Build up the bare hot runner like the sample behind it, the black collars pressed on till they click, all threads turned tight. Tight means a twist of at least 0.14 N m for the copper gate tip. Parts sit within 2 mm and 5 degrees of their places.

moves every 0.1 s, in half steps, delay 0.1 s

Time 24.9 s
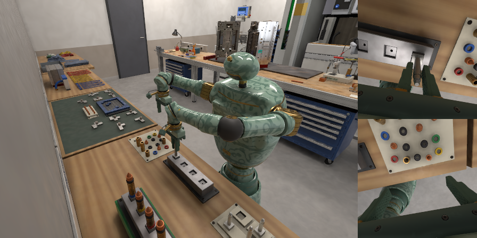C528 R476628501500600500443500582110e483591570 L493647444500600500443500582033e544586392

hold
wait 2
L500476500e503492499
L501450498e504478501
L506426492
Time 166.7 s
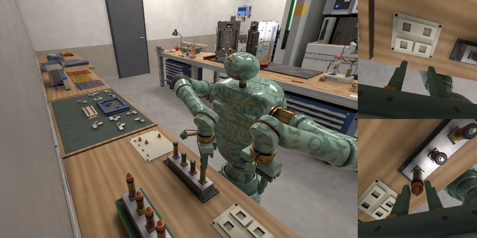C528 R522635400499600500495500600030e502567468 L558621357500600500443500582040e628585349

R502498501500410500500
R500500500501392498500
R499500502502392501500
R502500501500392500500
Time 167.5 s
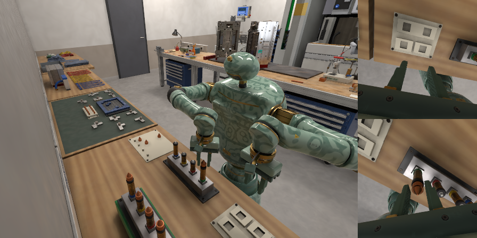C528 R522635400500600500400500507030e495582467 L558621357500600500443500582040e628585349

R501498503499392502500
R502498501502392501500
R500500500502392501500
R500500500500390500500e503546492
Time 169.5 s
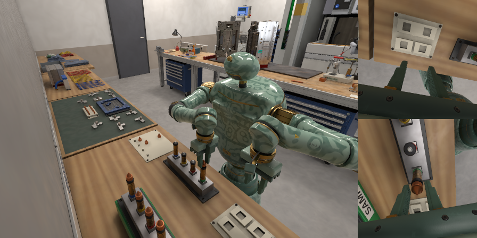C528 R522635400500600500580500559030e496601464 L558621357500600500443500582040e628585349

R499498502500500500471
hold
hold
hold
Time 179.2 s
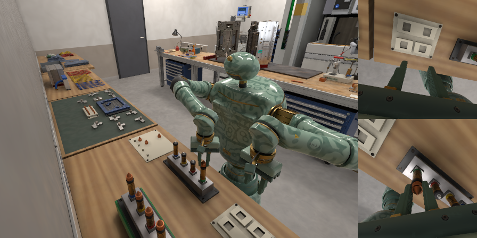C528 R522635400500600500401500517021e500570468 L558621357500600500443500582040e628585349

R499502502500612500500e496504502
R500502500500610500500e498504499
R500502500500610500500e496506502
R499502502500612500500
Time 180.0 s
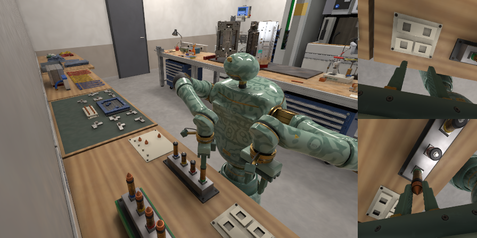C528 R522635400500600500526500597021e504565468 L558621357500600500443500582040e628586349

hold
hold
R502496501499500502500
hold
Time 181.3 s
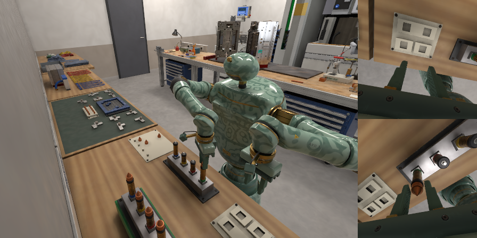C528 R522636400500600500470500595030e500570468 L558621357500600500443500582040e628586349

R500498500500390500500
R500498500500390500500
R502500501499390502500
R502500501499388502500
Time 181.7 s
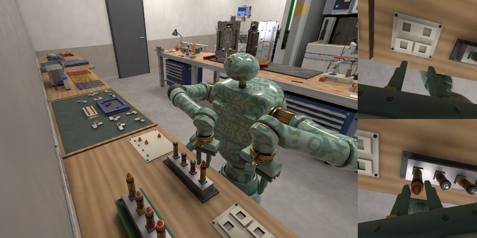C528 R522636400500600500410500543030e496579467 L558621357500600500443500582040e628586349

R500498500501388503500
R500498500502388501500
R502500501500388500500
R502500501500390500500
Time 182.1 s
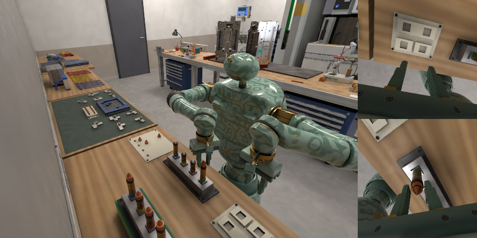C528 R522635400500600500408500461030e494588466 L558621357500600500443500582040e628586349

R501500503499390502500
R502500501499388502500e506544492
R502498501499388502500
R500498500500390500500
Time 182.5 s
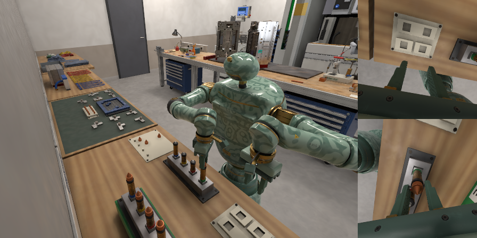C528 R522636400500600500467500406030e495596465 L558621357500600500443500582040e628585349

R499500502502390501500e508522496
R502500501499388502500e503506499
R502498501499388502500e499496502
R501500503499388502500e498496499
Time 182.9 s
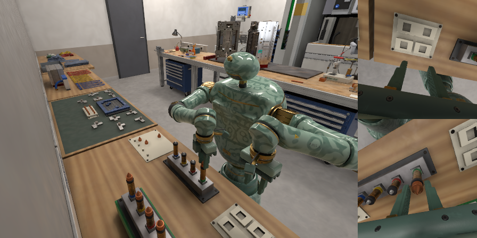C528 R522635400500600500548500412030e496601464 L558621357500600500443500582040e628585349

R502500501500388500500e500502500
R500498500500390500500e501500498
R502498501500388500500e500498500
R502498501499396502500e499494502
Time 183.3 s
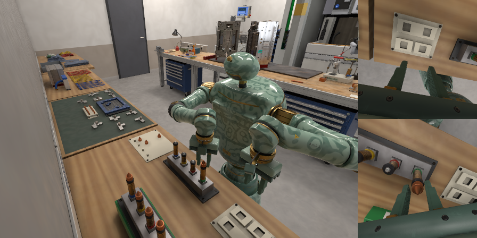C528 R522635400500600500597500476030e496601464 L558622357500600500443500582040e628585349

R500498500499434502500
hold
hold
R502500501500500500471
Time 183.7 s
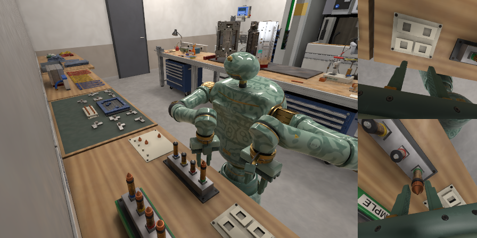C528 R522635400500600500599500515030e496601464 L558621357500600500443500582040e628585349

hold
hold
hold
R499500502501508498500
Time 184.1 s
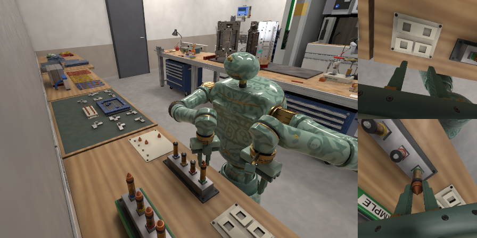C528 R522635400500600500599500516021e496601464 L558621357500600500443500582040e628585349

R499500502501546498500
R502500501500588500500
R502500501500608500500
R502500501500612500500
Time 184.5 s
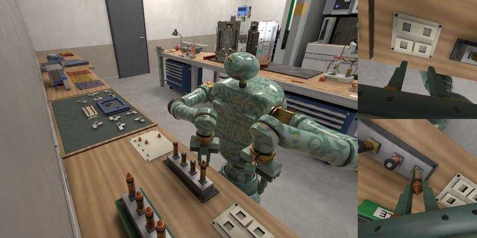C528 R522635400500600500596500472021e495597465 L558621357500600500443500582040e628585349

R500500500498612499500
R500500500498610499500
R500500500500610500500
R500502500500612500500
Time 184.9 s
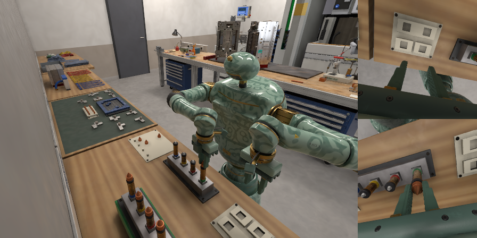C528 R522635400500600500544500410021e495588466 L558621357500600500443500582040e628585349

R501502503500612500500
R499502502498610499500
R500502500500610500500
R500502500500612500500
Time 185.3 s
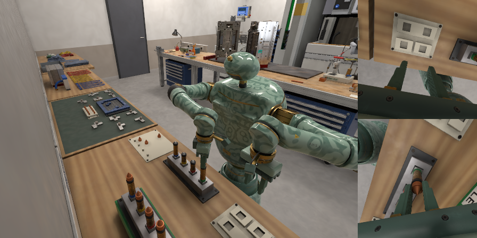C528 R522635400500600500463500407021e496579467 L558621357500600500443500582040e628585349

R500502500500610500500
R499502502500610500500
R499502502500612500500e510478502
R500502500500612500500e502494504
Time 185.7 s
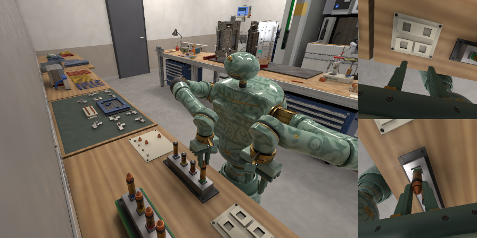C528 R522635400500600500406500465021e499571468 L558621357500600500443500582040e628585349

R500502500500612500500e499502502
R500502500500612500500e499502502
R499502502500610500500e496504502
R499504502500610500500e498500503
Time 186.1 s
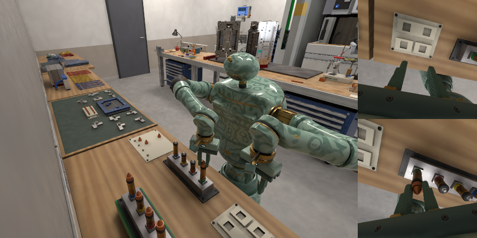C528 R522635400500600500417500556021e500570468 L558621357500600500443500582040e628586349

R500504500500610500500e501500498
R500504500500612500500e501500498
R500504500500612500500e501498503
R499504502500610500500
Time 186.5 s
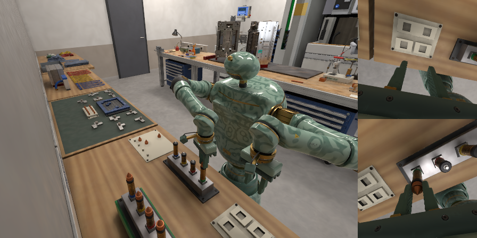C528 R522635400500600501475500597021e500570468 L558621357500600500443500582040e628585349

R499504502500610500500
R500504500499604502510
R502504501499566502508
hold
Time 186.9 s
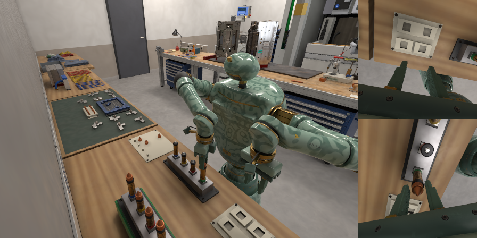C528 R522636400500600500549500587031e504564468 L558621357500600500443500582040e628586349

hold
R499498502
R499498502500500500500
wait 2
R502500501
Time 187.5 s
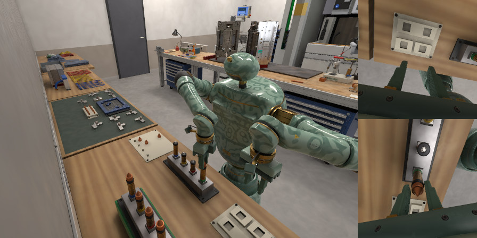C528 R522636400500600500553500585029e505563468 L558621357500600500443500582040e628585349

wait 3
R502498501500456500500
R502498501500412500500
R500498500500394500500
R500500500499394502500
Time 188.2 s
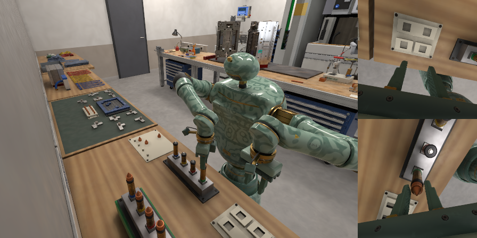C528 R522636400500600500523500597029e502567468 L558621357500600500443500582040e628585349

R500500500499394502500
R500498500500394500500
R502498501502394501500
R502500501502394501500
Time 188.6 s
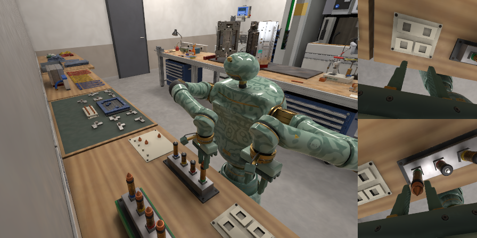C528 R522636400500600500447500585029e497575468 L558621357500600500443500582040e628585349

R502500501500394500500
R500498500500394500500
R499498502499394502500
R502500501500394500500
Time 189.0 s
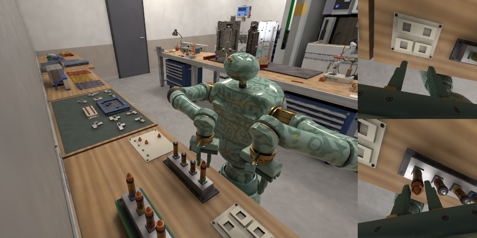C528 R522636400500600500402500521029e495583467 L558621357500600500443500582040e628585349

R502500501500394500500
R502500501499394502500
R502500501499394502500
R502498501500394500500e506542492
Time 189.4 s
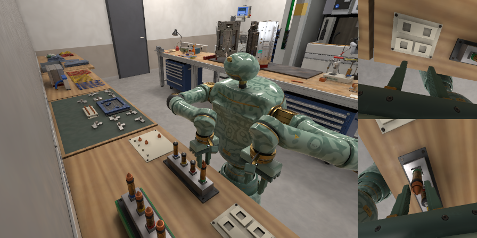C528 R522636400500600500417500445029e494591466 L558621357500600500443500582040e628585349

R500498500502392501500
R500500500499394502500
R502500501499394502500
R501500503499394502500e502510497
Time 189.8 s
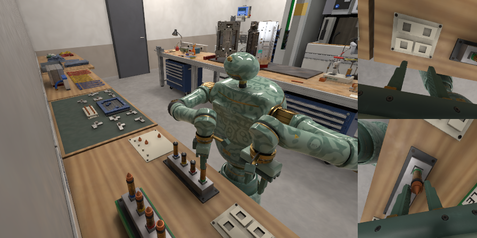C528 R522636400500600500492500400029e496602464 L558622357500600500443500582040e628585349

R502498501500394500500e500496500
R502498501500394500500e499494502
R502498501499394502500e500500500
R499500502499394502500e500502500
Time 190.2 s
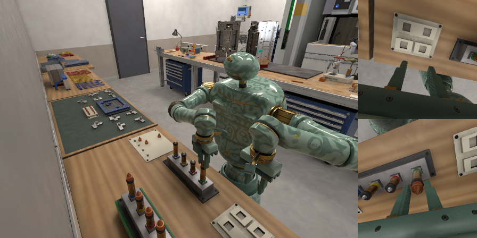C528 R522636400501600500558500418029e496601464 L558621357500600500443500582040e628585349

R500500500500394500500e500500500
R502500501500400500500e500498500
R502498501500438500500
R499498502500478500500
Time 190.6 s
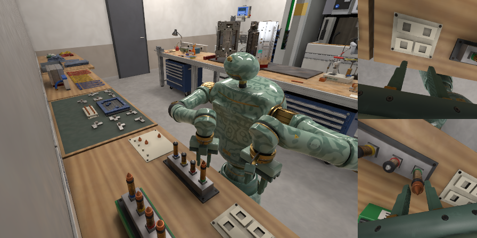C528 R522636400500600500598500482029e496601464 L558622357500600500443500582040e628585349

R502500501500496500500
R502500501500500500471
hold
hold
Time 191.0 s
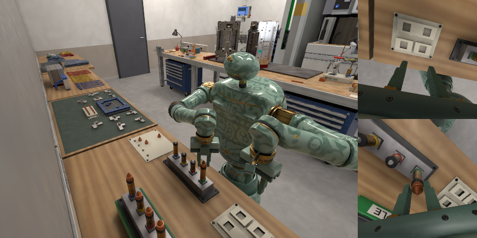C528 R522636400500600500600500492021e496601464 L558622357500600500443500582040e628585349

hold
R500498500500508500500
R500498500500544500500
R500498500500584500500
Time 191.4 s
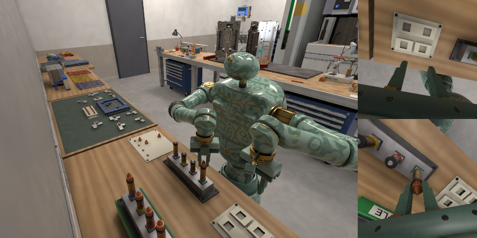C528 R522636400500600500599500486021e496601464 L558621357500600500443500582040e628585349

R499498502500602500500
R499500502500606500500
R500500500500606500500
R502500501500606500500
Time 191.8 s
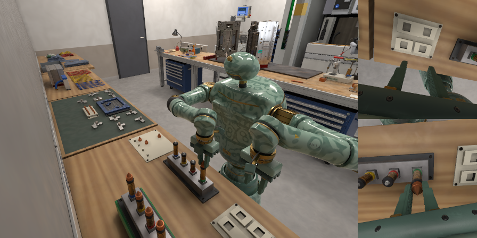C528 R522636400500600500562500422021e494593465 L558621357500600500443500582040e628585349

R502500501500606500500
R500500500500608500500
R500500500500608500500
R499500502500606500500
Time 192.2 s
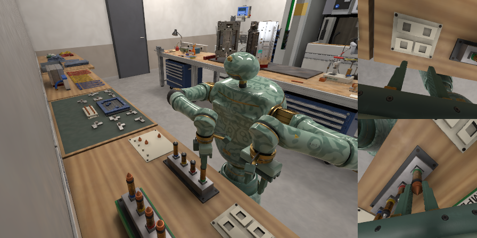C528 R522636400500600500487500401021e495584467 L558621357500600500443500582040e628585349

R499500502500606500500
R499500502500606500500
R500502500500606500500
R500502500500606500500
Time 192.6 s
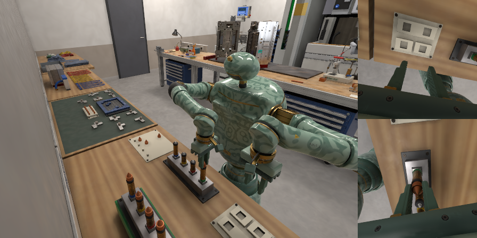C528 R522636400500600500420500440021e497576468 L558621357500600500443500582040e628585349

R500502500500606500500e513474502
R499502502500606500500e509482501
R499502502500606500500e503492502
R499502502500606500500e500500500
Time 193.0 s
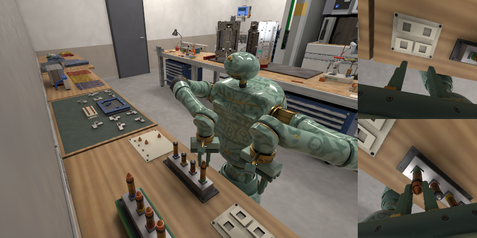C528 R522636400500600500401500515021e500570468 L558621357500600500443500582040e628585349

R500502500500608500500e499502502
R500502500500606500500e498506499
R500502500500606500500e496506502
R499502502500606500500e498500503
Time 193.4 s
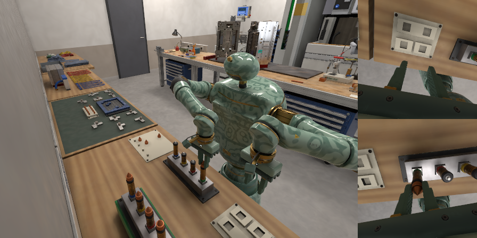C528 R522636400500600500442500581021e500570468 L558622357500600500443500582040e628585349

R499502502500608500500e500498500
R502502501499608502500
R502502501500608500500
R499502502500600500500
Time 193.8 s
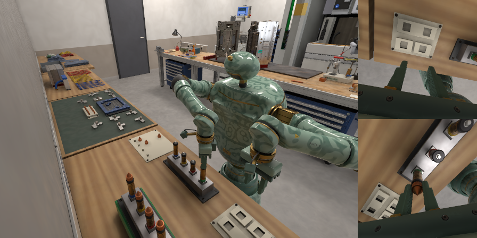C528 R522636400500600500517500599021e501568468 L558621357500600500443500582040e628585349

R499502502500564500500
R500502500500524500500
hold
hold
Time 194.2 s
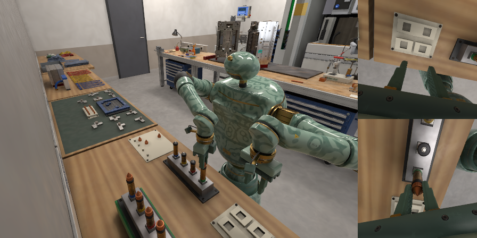C528 R522636400500600501552499585021e504564468 L558621357500600500443500582040e628585349

R502502501500500500510
R502502501500500500509
hold
R500498500
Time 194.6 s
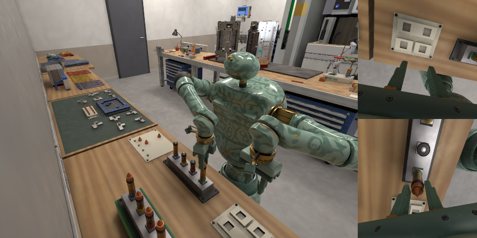C528 R522636400500600501553499585030e504564468 L558622357500600500443500582040e628585349

R502494501
R502476501
R501454503499498502507
R492442512499492502500
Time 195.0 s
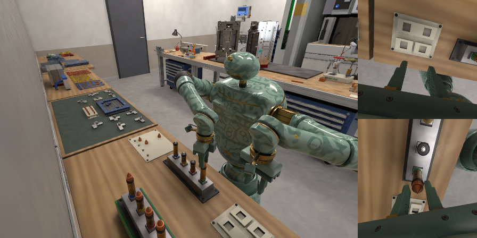C528 R522633400500600501553499585030e504563468 L558622357500600500443500582040e628585349

R480444525500484500500
R462466544501476498500
R447494563500468500500
R440512568500464500500
